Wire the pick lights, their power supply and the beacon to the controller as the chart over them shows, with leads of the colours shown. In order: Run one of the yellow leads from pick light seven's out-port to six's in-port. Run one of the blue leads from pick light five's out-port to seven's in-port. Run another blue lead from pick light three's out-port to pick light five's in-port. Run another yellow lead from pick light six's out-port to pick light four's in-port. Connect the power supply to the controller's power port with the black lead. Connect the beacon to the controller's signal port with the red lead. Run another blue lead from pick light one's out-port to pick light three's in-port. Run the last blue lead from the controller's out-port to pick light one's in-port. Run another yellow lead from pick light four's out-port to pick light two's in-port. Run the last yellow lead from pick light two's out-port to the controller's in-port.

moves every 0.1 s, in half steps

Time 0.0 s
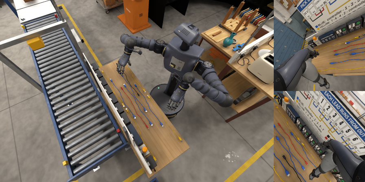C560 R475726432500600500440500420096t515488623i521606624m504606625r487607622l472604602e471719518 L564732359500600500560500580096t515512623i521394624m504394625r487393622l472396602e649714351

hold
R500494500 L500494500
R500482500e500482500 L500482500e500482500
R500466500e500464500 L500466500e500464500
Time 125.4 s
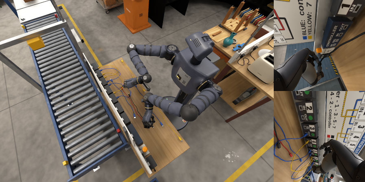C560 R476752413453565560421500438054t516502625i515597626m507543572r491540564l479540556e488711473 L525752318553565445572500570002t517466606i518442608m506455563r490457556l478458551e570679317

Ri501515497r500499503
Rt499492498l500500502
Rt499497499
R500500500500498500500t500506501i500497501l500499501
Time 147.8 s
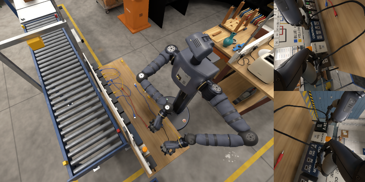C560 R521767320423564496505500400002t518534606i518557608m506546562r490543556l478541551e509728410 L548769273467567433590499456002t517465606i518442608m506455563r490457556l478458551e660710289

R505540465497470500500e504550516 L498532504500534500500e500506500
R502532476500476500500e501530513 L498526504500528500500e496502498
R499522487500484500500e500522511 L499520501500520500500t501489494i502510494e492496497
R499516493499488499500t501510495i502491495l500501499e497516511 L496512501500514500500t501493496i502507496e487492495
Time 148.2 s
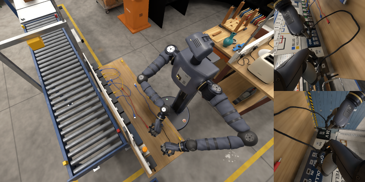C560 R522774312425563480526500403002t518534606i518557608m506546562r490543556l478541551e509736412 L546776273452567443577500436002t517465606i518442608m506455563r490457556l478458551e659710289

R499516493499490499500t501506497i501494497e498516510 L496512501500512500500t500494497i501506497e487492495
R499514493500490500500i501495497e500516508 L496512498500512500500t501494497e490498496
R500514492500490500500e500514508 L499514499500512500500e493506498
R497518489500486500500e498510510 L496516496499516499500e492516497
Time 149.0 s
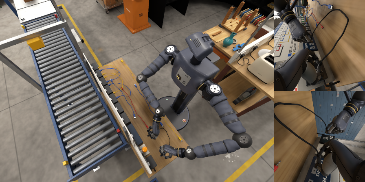C560 R520782306431563464546500411002t518534606i518558608m506546562r490544556l478542550e508740416 L542783271440567457558500418002t517465606i518442608m506455563r490457556l478458551e653715287

R475528482499482501500 L472522482500520500500e462528492
R471518481500490500500 L469514482500510500500e468526495
R472506482 L471506484e472522496
R478500485 L476502487e479516498
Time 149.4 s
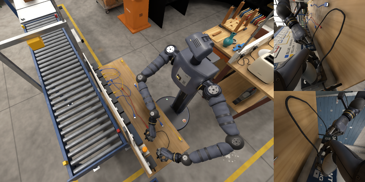C560 R514787302435563458554500416002t518534606i518558608m506546562r490544556l478542550e508739416 L535787268436567463550500413002t518465606i518442608m506455563r490457556l478458551e645720285

R485500493 L486500491
L493498496
hold
R500500500
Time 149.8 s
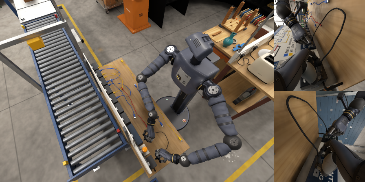C560 R512787301435563458554500416002t518534606i518558608m506546562r490544556l478542550e508738415 L533787266436567463550500413002t518465606i518442608m506455563r490457556l478458551e643722285

L501500501
hold
L499500501503500494500
L493498501509502483500
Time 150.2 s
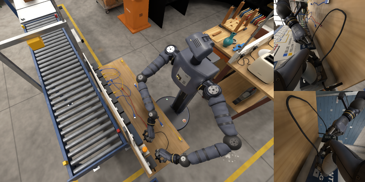C560 R512787300435563458554500416002t518534606i518558608m506546562r490544556l478542550e508738415 L534787267438570464550500413002t518465606i518442608m506455563r490457556l478458551e643721285

L492498500510502479500e470498495
hold
hold
L500498500
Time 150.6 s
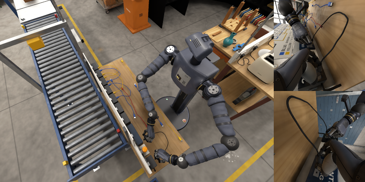C560 R512787300435563458554499416002t518534606i518558608m506546562r490544556l478542550e508739415 L533787266443576467549500413002t518465606i518442608m506455563r490457556l478458551e639721284

L500498500500500500500
hold
hold
hold
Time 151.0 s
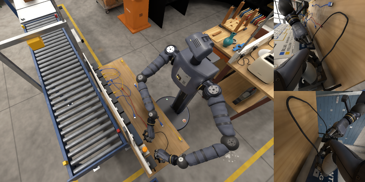C560 R512787300435563458554499416002t518534606i518558608m506546562r490544556l478542550e508739415 L533787266443576468549500413002t518465606i518442608m506455563r490457556l478458551e639721284

L499498499501498499500
L496498498
L494498497501498499500
L493500496
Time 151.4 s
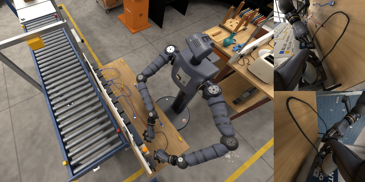C560 R512787300435563458554500416002t518534606i518558608m506546562r490544556l478542550e508739415 L532787266444577468550500414002t518465606i518442608m506455563r490457556l478458551e638721284

L490500496
L489500494
hold
L494498497t500492497i502508496
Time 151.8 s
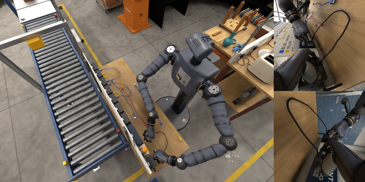C560 R513787301435563458554499416002t518534606i518558608m506546562r490544556l478542550e508739415 L531787265445577468550500414002t518465606i518442608m506455563r490457556l478458551e636721284

Lt500491496i502509495
Lt500490495i502510494
Lt500486493i502513493
L493500496t502479487i504519487m500501501r500500501l500501501
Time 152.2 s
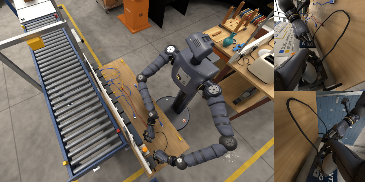C560 R513787300435563458554500416002t518534606i518558608m506546562r490544556l478542550e508739415 L530787265445577468550500414002t518465606i519442608m506455563r490457556l478458551e636721284

L490500493t502476483i505522483l500501500
L486498491t502475483i505523483
L483498488m500499499r500500499
L482498487
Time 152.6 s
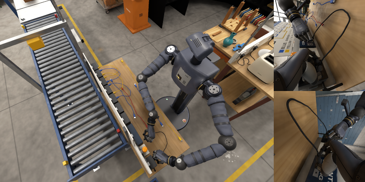C560 R513786301434563458554499416002t518534606i518558608m506546562r490544556l478542550e508739415 L530787265445577468550500414001t519465606i519442608m506455563r490457557l478459551e635722284

L481500485l501499500
L479500484
L479500484
hold
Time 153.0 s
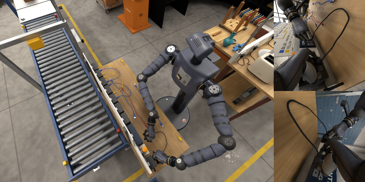C560 R513786301434563458554499416002t518534606i518558608m506546562r490544556l478542550e508739415 L529787264444576467550500413002t519465607i519442608m506455563r490457556l479458550e634722284

L481500485
hold
hold
L492500494501498499500
L501500499
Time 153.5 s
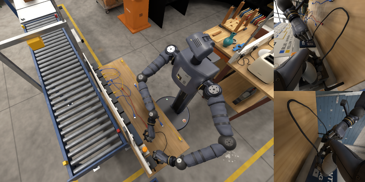C560 R513787301434563458554499416002t518534606i518558608m506546562r490544556l478542550e508739415 L529787264443575467550499413002t519465607i519442608m506455563r490457556l479458550e635722284

L501498501503500497500
L500498500
L494498497
R501498501 L492498494
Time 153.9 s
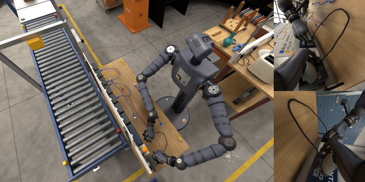C560 R512787301434563458553500415002t518534606i518558608m506546562r490544556l478542550e508739415 L529787264443575467549500413002t519465607i519442609m506455563r490457556l479458551e635722284

L486498491
L483498488
R496502498 L479498487
L478498485
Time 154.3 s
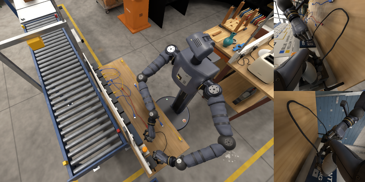C560 R513786301434563458554499416002t518534606i518558608m506546562r490544556l478542550e508738415 L529787264443575467549499413002t519465607i519442609m506455563r490457556l479458550e634723284

L479498484
hold
L478498485
hold
L479498487
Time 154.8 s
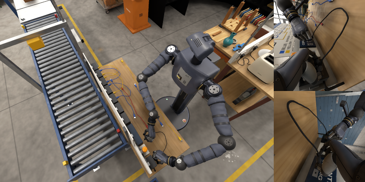C560 R513786301434563458554500416002t518534606i518558608m506546562r490544556l478542550e508738415 L529786264442575467549499413002t519465607i519442609m506455563r490457556l479458550e634723284

R492506497 L490498493501498499500
L499498499501500499500e506492500
R496504498 L503498503e504486499
L504498504e501490499
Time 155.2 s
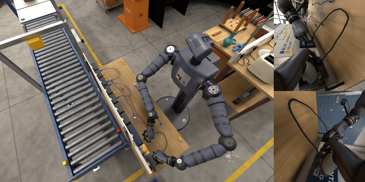C560 R512787300434563458553500415002t518534606i518558608m506546562r490544556l478542550e508738415 L529787264442574467548499413002t519465607i519443609m506455563r490457556l479458550e635722284

Le500498500
R503496500 L503498503
hold
hold
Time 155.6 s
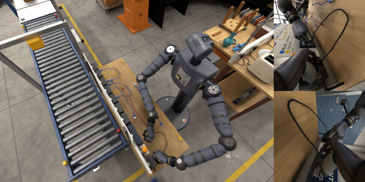C560 R512787300435563458553499415002t518534606i518558608m506546562r490544556l478542550e508738415 L529787264442575467548499413002t518465607i519443609m506455563r490457556l479458551e635722284

R497498500504500493500
R494496500509500489500
R492496500506500492500t499506497i501494497e499494499 L503498503
R494498500i501495498
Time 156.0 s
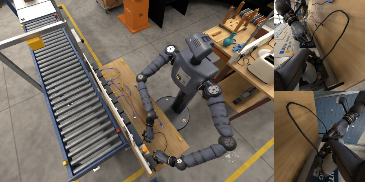C560 R512787300438568461554500416002t518534606i518558608m506546562r490544556l478542550e508736414 L529787264442575468548499413002t518465607i519443609m506455563r490457556l479458551e635722284

R494500500
R494498497i501495497
R492500497t501505497
R492498497
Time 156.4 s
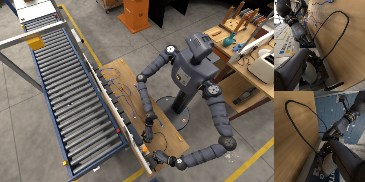C560 R510787299438568461554500416001t517535606i518557608m506546562r490544556l478542550e508736414 L529787264442575467549499413002t518465607i519443609m506455563r490457556l479458551e635722284

R493498498
Rt501506498i501494498
Rt500507497i501493497
Rt501503500
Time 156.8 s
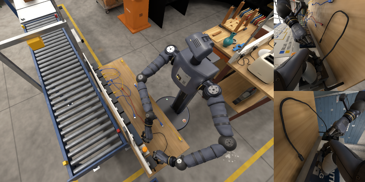C560 R509787299438568461554500416000t518540604i519552606m506545562r490544556l478542550e508736414 L529787264442575467549499413002t518465607i519443609m506455563r490457556l479458551e636722284

Rt501503499i501496498
Rt500500503i500499502m500498512r500497510l501497509
Rt500501503
Rt500502502
